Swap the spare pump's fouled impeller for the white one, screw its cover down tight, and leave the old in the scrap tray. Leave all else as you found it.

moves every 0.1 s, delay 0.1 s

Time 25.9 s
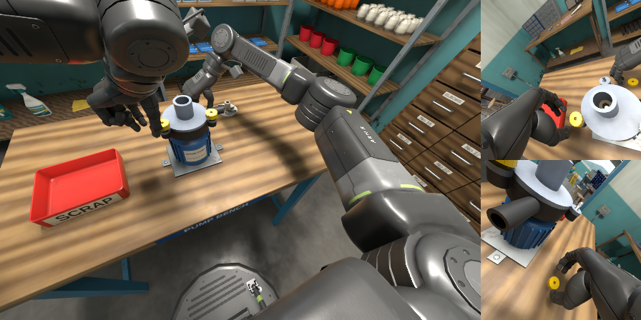C553 R474597369500600501410500456041t515519624i524574625m506575626r490541566l479539560e552557332 L460564320500600499588500452029t508476624i523432625m506433625r490460567l479461560e422507263

L537499504t512493501e530497511
L512500468t509492500
L483498449t503498500
L463498463t502500500
L464499491m498511498
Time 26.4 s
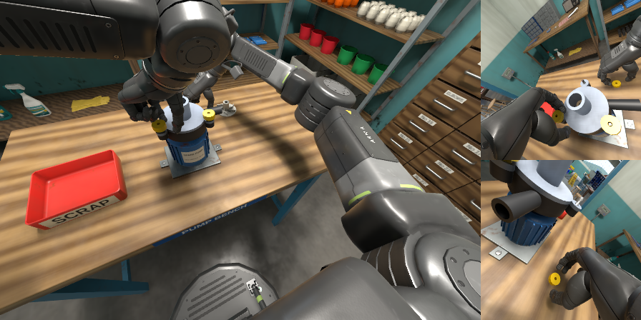C553 R474598369500600500410500456041t515519624i524574625m506575626r490541566l479539560e550556330 L466564317500600501588501452034t516474625i525426626m508423627r490460567l479461560e423504260

L489498530t499501500m500502499
L516500549
L536501533e540506524
L537499504t512493501e529498511
L512499467t509492500e498490492
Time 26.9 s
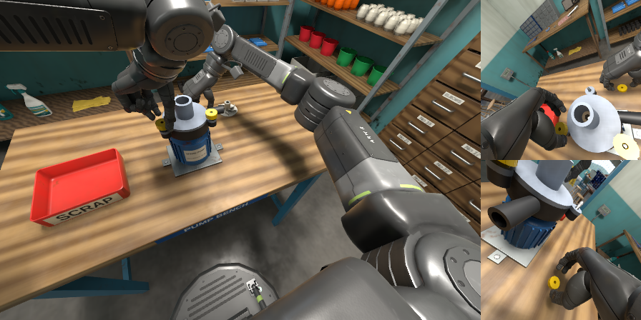C553 R474598369500600500410500456041t515519624i524574625m506575626r490541566l479539560e551557332 L465564326500600500588499452034t508481625i523432626m506432625r490460567l479461560e426507265

L483498448t503498500e470489478
L462498462e461495477
L465500491i499506499m498511498e474504489
L489498531t499500500m500502500e504510510
L516499550e532512526
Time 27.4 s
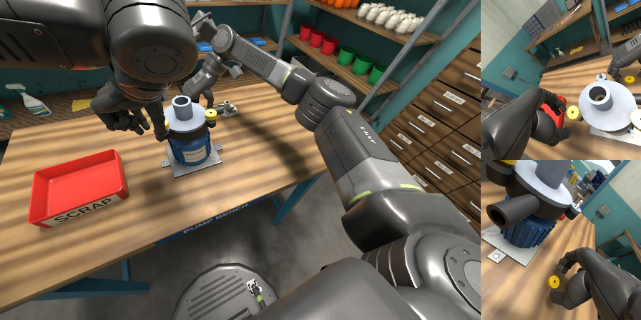C553 R474597369500600501410500456041t515519624i524574625m506575626r490541566l479539560e552556332 L459564316500600501588500452027t516474625i524432626m506432625r490460567l479461560e418505260

L535501532e539507524
L536499503t512492500
L512500467t507494499
L483497449t503499500
L463498463t502501500
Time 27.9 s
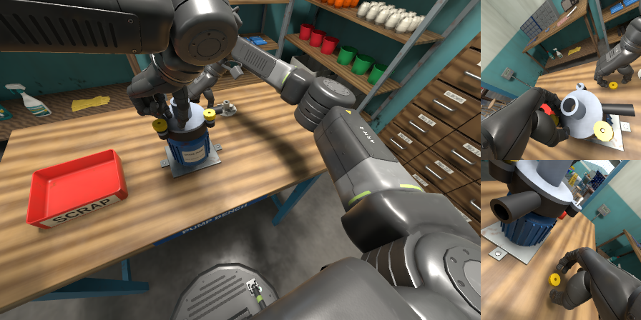C553 R474598369500600500410500456041t515519624i524574625m506575626r490541566l479539560e550556331 L469564321500600500588500452029t514474624i524432626m508428626r490460567l479461560e426505263

L466500493m498509498
L489500532t499500500m499502499e505508509
L516500550
L535500532m500499500
L535499503t511490500
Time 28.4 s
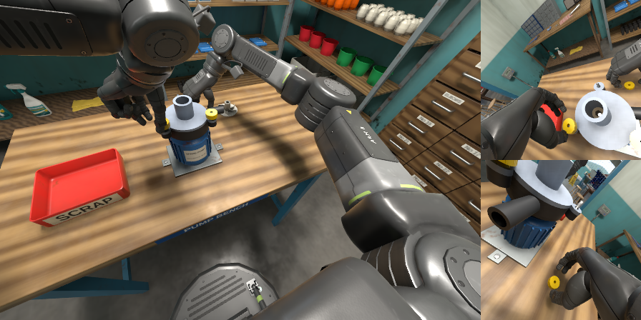C553 R474598369500600500410500456041t515519624i524574625m506575626r490541566l479539560e551557332 L462564323500600499588499452037t504484624i524432626m506433625r490460567l479461560e422507263

L509500470t504495500
L482498457501498500500e474490481
L477499475500492500500
L492500501499486500500m500506499
L503501514499488500500m500502500
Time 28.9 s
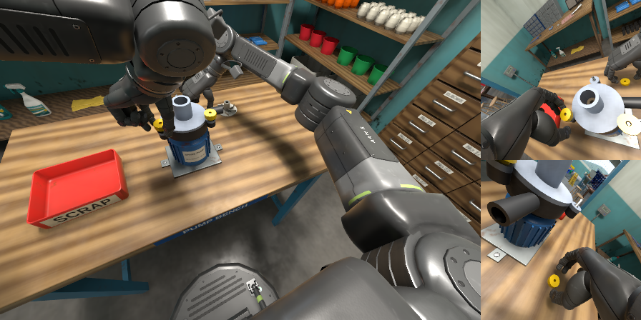C553 R474598369500600500410500456041t515519624i524574625m506575626r490541566l479539560e551556331 L464564315500600501590500455029t515474625i524430626m506430625r490460567l479461560e422504261

hold
Lt499500500
Lm500499500
hold
hold
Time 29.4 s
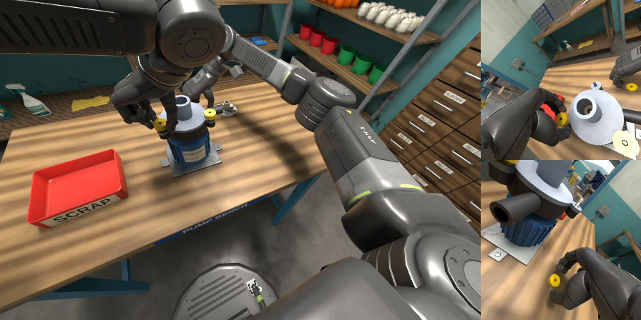C553 R474598369500600500410500456041t515519624i524574625m506575626r490541566l479539560e551556331 L464565319500600499594500465027t515474625i524432626m506432625r490460567l479461560e425506263

Rt500502500i500498500m500498500 L500498500t500496500i500503500m500503500
Rt500505499m500497499r500500499 L500498500500501500500t500494500i500506500m500505500
Rt500502500m500498500r500499500 L500498500t500494500m500505500
Rt500505500i500498500m500498500r500500499 L500498499501502500500t500499500i500506500m500505500
Rt500499500i500500501m501500500r499500500 L500498499501503500500t501493498i499503499m500502499r500500499l500500499
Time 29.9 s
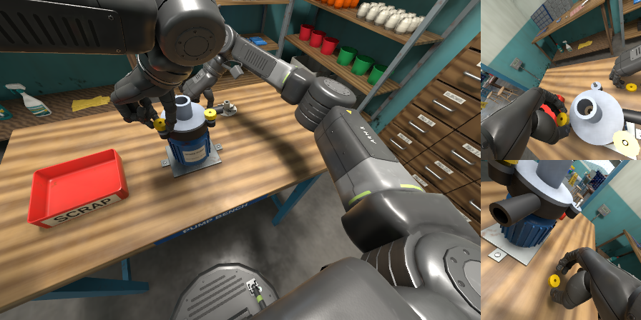C553 R474598369500600500410500456035t515522624i524572625m506572625r490540566l479539560e551556331 L464564319500600500593500464021t514472625i524436626m506435626r490460567l479461560e425506263

Rt500499500i500501500r499500500 L500499498500506500500t502486496i499505498m500504498r500500497l500500497
Ri500501500m500501500r500500501 L500499498500517500500t502481494i498506497m500506497l501500497
Rr501500500 L499498499500526500500t502483495i499508498r500500497
L499497499500523500500t502483495i499509498m500508497r500500497l501499498
L499497499500510500500r500500497l501500498
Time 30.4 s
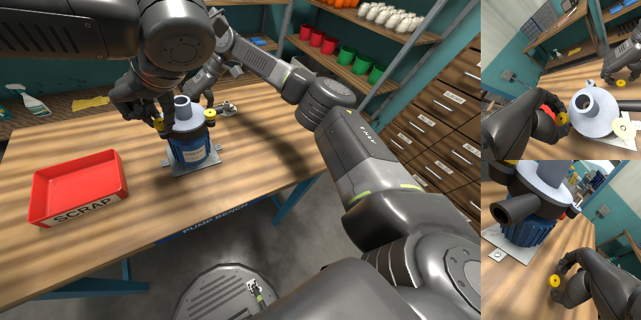C553 R474598369500600500410500456036t515522624i524573625m506572625r490540566l479539560e551556331 L464564319500600500584500446019t515470624i524436625m506435625r490460564l479461557e421506261

L500497499500489500500r500500497l500500498e510497503
R500496499 L500497499500471500500r500500497l500500498
R501481497 L500497499500462500500e532494510
R502465495 L499497499501463500500i498508497m499508497r500499497l500499498
R503452488 L499493499501476500500
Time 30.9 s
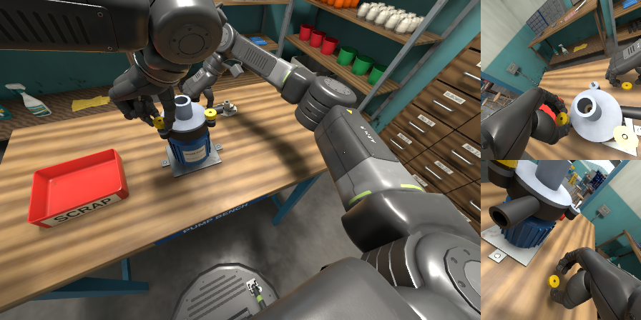C553 R474596369500600500410500456036t515522624i524573626m506573625r491540566l479539560e551555331 L465563319500600499593500464019t515470624i525437626m507435625r490460559l479460554e426505263

R505452482500502500500e514479499 L499489498500490500500
R505462482500513500500e526482498 L499486498t503483495r500499499l500499498e501500501
R505477486500526500500 L500485496500502500500e500497498
R504486487500534500500 L501491486500511500500e492488487
R504487486500536500500 L501497474500521500500t502483495r499499499e482481477
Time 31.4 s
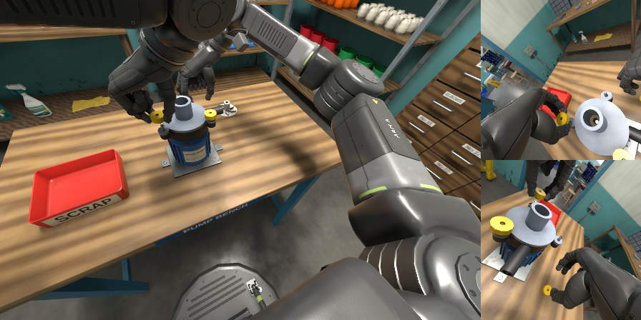C553 R476577363500600501404500472036t515522624i524573626m506573625r491540566l479539560e561547331 L464559319500600500599500485019t515470624i524436625m506436625r490459557l478459551e430504264

R505484483500537500500 L500502463500530500500e471484473
R505484481499537501500 L500505459500535500500
R506484479499536501500 L500512460500536500500
R507484479499536500500 L501520466500534499500
R508484478500536500500 L501533473500523499500
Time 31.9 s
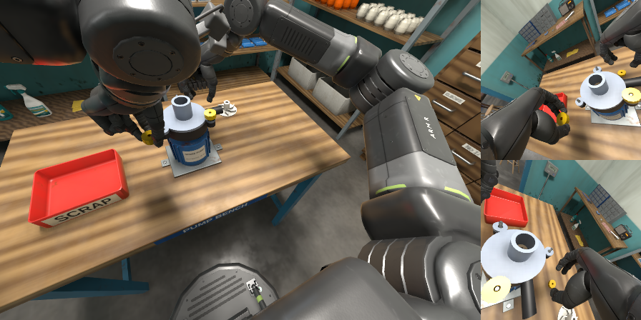C553 R479571355500600500405500532036t515522624i524573626m506573625r491540566l479539560e575540328 L465561304500600500580501440019t515470624i524436625m506436625r490458556l478458551e416498253

R508484477500536500500 L501545479500512500500
R508484477500536500500 L501554487e501517517
R508483477499536500500e489474497 L501557494e503527525
R507483478499536500500e484473497 L500558498t501484495r500499500e503533528
R506484477499536500500e479474497 L499555499
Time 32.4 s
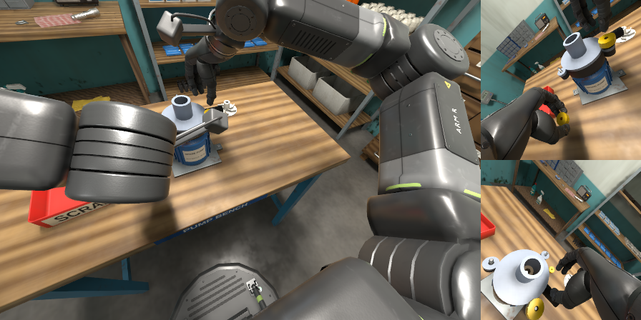C553 R483563345500600500441500581036t515522624i524573626m506573625r491540566l479539560e576530325 L465583295500600500565500424019t515470624i524436625m506436625r490458556l478458551e411507256

R506484477500537500500e474475497 L499546498
R507485478500537499500e472473495 L500533498
R506489482500535499500e474467490 L500517499
R504494485499532500500e478461484 L500506499
R503504487499522500500e486468485
